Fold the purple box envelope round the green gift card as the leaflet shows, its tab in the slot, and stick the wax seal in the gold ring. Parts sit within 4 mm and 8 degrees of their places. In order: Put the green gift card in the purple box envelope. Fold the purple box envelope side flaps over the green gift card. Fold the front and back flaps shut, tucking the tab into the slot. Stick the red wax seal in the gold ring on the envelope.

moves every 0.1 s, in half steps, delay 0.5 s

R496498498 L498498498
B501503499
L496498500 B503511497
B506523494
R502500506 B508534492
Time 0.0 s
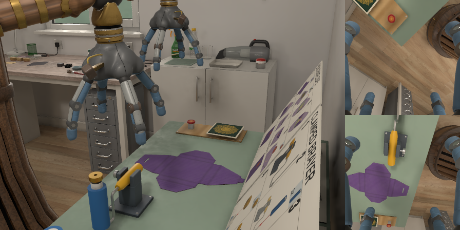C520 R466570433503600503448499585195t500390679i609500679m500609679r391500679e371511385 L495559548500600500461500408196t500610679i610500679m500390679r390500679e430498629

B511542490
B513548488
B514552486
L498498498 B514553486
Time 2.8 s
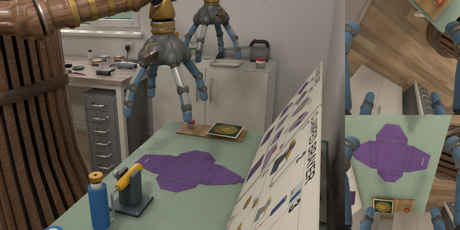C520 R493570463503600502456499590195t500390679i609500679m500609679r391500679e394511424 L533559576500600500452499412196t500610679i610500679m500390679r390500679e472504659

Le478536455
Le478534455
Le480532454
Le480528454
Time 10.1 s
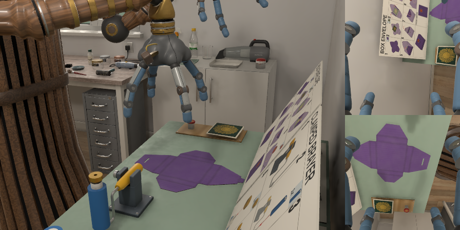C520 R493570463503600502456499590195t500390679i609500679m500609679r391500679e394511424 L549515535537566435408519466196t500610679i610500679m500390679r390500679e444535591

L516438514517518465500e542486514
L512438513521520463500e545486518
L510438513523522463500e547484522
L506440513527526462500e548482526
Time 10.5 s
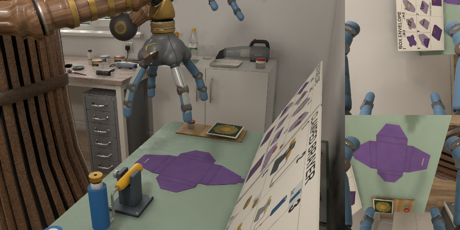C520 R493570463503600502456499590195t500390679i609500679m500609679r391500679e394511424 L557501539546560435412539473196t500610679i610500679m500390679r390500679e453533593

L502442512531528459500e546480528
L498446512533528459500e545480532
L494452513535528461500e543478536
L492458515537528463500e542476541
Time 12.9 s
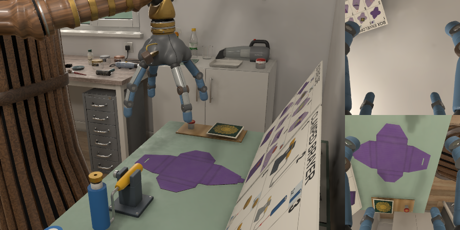C520 R493570463503600502456499590195t500390679i609500679m500609679r391500679e394511424 L558473559563565458515543589196t500610679i610500679m500390679r390500679e480508645

L490528514505500503500e486486532
L490528516505500503500e486486530
L488528516505498505500e486486528
L488528514505498503500e487486526
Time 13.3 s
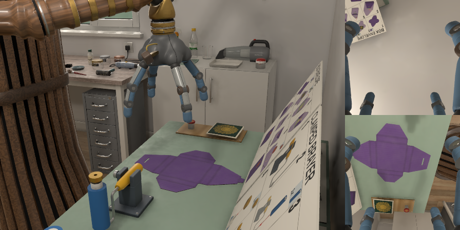C520 R493570463503600502456499590195t500390679i609500679m500609679r391500679e394511424 L557479562563568461513540591196t500610679i610500679m500390679r390500679e476505653

L488526514505498503500e487488524
L486526514503498506500e487488522
L486524512503500506500e487488520
L487524512503500504500e489490520
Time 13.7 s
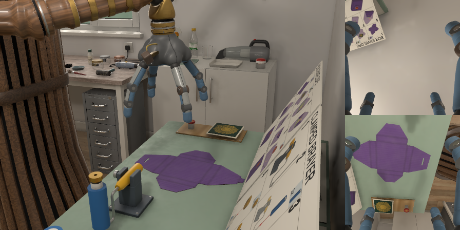C520 R493570463503600502456499590195t500390679i609500679m500609679r391500679e394511424 L556486565561570465511536592196t500610679i610500679m500390679r390500679e472502660

L488522514503498504500e488490518
L486520512503498504500e490490516
L487518512503498504500e490490514
L487518510503500504500e492492513
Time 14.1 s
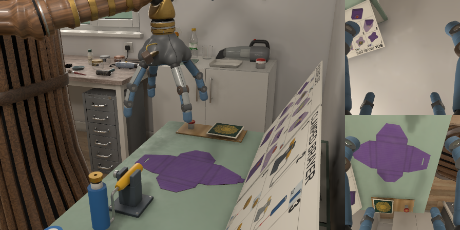C520 R493570463503600502456499590195t500390679i609500679m500609679r391500679e394511424 L554492569560573467509534593196t500610679i610500679m500390679r390500679e468500666

L489516510503500504500e493492511
L489514508e495494509
L489512508502498502500e495494509
L489510506e497494506
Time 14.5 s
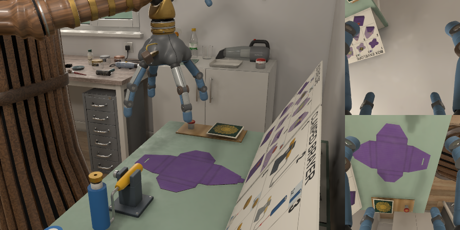C520 R493570463503600502456499590195t500390679i609500679m500609679r391500679e394511424 L551498571558575469507533594196t500610679i610500679m500390679r390500679e464499670

L492508503500500502500
L492508503500500502500
L492504503
L494502503
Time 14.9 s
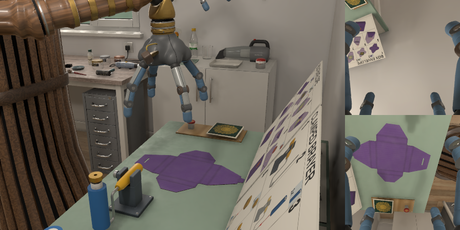C520 R493570463503600502456499590195t500390679i609500679m500609679r391500679e394511424 L550502574557577471506532595196t500610679i610500679m500390679r390500679e461497672

L496500501500500502500
hold
hold
hold
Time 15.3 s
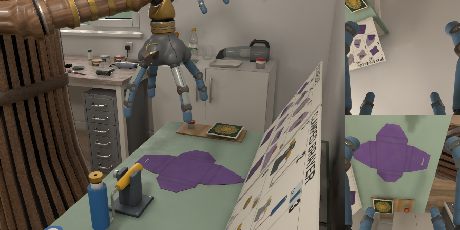C520 R493570463503600502456499590195t500390679i609500679m500609679r391500679e394511424 L549504575556578472505531595196t500610679i610500679m500390679r390500679e460497673

hold
L496496499
L494494499
hold
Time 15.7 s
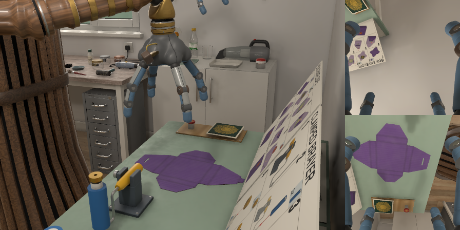C520 R493570463503600502456499590195t500390679i609500679m500609679r391500679e394511424 L548504575555578472504531595196t500610679i610500679m500390679r390500679e460497673

hold
hold
R502494500500506500500 L496508486502504502500t500496500i495500500m500504500r505500500
R506488499500514500500 L494522469507508507500t500490500i490500500m500510500r510500500
R512480496500526500500 L495538446510516515500t500488500i488500500m500512500r512500500
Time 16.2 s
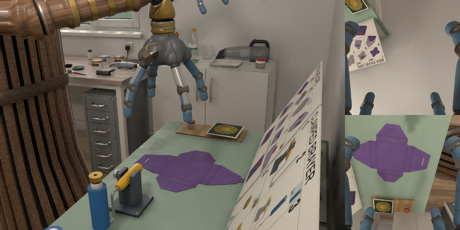C520 R493570463503600502456499590195t500390679i609500679m500609679r391500679e394511424 L548504575555578472505531595196t500610679i610500679m500390679r390500679e460497673

R517472494500534500500 L496552426515522518500t500490500i489500500m500511500r511500500
R519468493500540502500 L494560412517524522500t500493500i489500500m500511500r511500500
R520466495500542502500 L493562408519524524500t500495500i489500500m500511500r511500500
R520466495498542500500 L493562408519524524500t500495500i489500500m500511500r511500500
R520464495498542500500 L491564408521524523500t500494500i489500500m500511500r511500500e599476416
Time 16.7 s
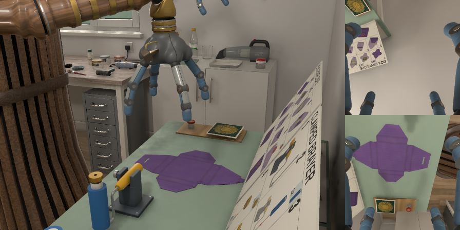C520 R495569463503600502463499593195t500390679i609500679m500609679r391500679e396512426 L547507571551581472508528596186t500603679i602500679m500398679r398500679e467496670

R520464497500542502500e535486503 L489564409521522523500t500492500i489500500m500511500r511500500e596476404
R520466497500542502500e538470483 L491562408521522521500t500492500i489500500m500511500r511500500
R520466495500540500500e538456467 L494562410523520521500t500491500i489500500m500511500r511500500
R517468494500536500500e536452465 L493556418523518519500t500491500i495500500m500505500r505500500
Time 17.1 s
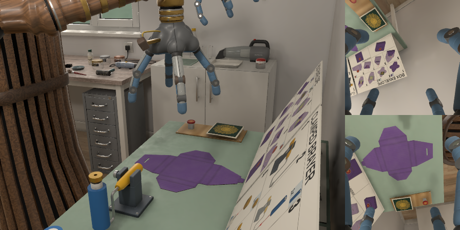C520 R500562462502600501494499600195t500390679i609500679m500609679r391500679e402512429 L547522552531592476521518596162t500593679i589500679m500411679r411500679e490492656

R511476494500528502500e529462474 L491542437516514514500t500491500i496500500m500504500r504500500
R506484499500518500500e520476485 L495524460509508507500t500491500m500502500
R500490502 L496510484t500500499i493500499m500507499r507500499
L494500499500500500500t500489499i478500497m500523497r522500497
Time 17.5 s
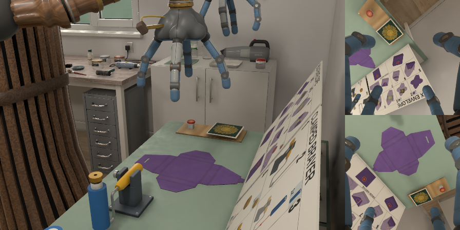C520 R505554462501600500526500596195t500390679i609500679m500609679r391500679e409506426 L545537532510599489536506593140t500584679i576500679m500424679r424500679e509487634

R496498503502500500500 L496498503t500497500i501500500m500500499r499500500
Li506500501m500494501r494500501
R498500498500500500500
hold
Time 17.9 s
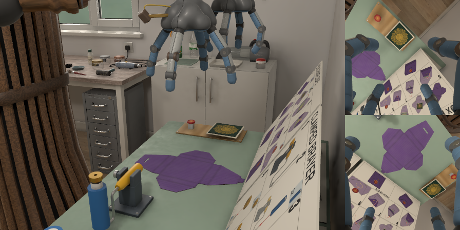C520 R508550461500600500544500590195t500390679i609500679m500609679r391500679e413501422 L544545520500600501543499590124t500573679i571500679m500429679r429500679e515485620

hold
R498504500 L496502501
R496514501e506510499 L496512501e501516496
R496524501e506524499 L496526501e501528496
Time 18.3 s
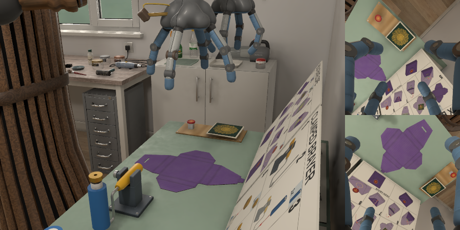C520 R507550461500600500544499590195t500390679i609500679m500609679r391500679e412501422 L544545520500600500543500590116t500569679i567500679m500433679r433500679e515485620

R498534498e506534499 L498536500e501536496
R498542498e504538501 L500542500e501540496
R498550500e503542504 L498548500e499544496
R498544500e504540501 L496542501e501540496
